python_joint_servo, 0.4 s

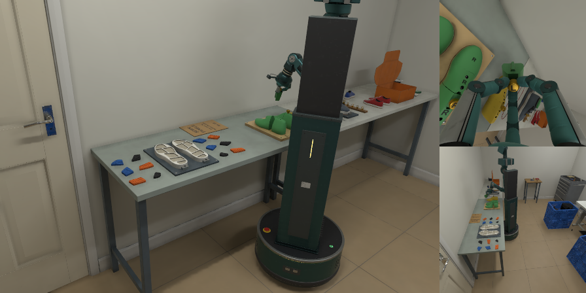R joints -63 -10 137 10 -105 74, 272 263 226, 65 24 -72, 75 -34 57, 15, tips 0 -15 152, 15 9 152, -13 7 152. Torso joints 829. Base. Camera -1816 -84 776, 86 30 -42, 34 -94 3
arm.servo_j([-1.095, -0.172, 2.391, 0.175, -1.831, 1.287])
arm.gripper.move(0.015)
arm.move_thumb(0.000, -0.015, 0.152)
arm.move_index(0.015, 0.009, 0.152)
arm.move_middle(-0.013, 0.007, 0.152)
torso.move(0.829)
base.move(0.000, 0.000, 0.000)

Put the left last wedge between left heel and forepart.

arm.servo_j([-1.184, -0.183, 2.466, 0.320, -1.817, 1.928])
arm.gripper.move(0.000)
arm.move_thumb(0.000, 0.007, 0.139)
arm.move_index(-0.012, -0.007, 0.132)
arm.move_middle(0.013, -0.010, 0.133)
